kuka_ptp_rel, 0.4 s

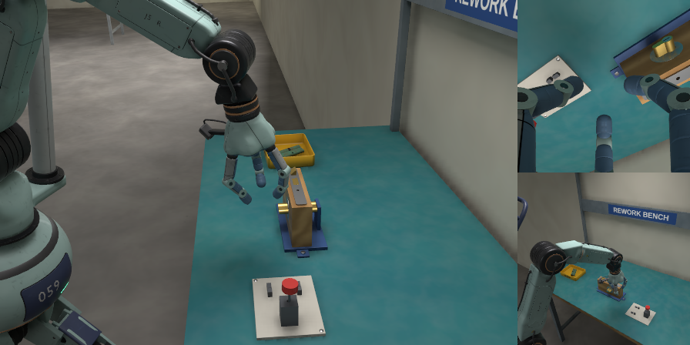R joints -9 11 99 4 50 -43, 483 101 158, 14 11 -98, 64 75 18, 47, tips 0 -32 147, 28 15 147, -27 16 147. Torso joints 174. Base. Camera 747 -661 577, -30 85 -43, 95 32 -3

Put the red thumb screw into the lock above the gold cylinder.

PTP_REL {A1 6.67, A2 5.48, A3 -10.23, A4 0.72, A5 8.36, A6 -22.24}
GRIP(47.1)
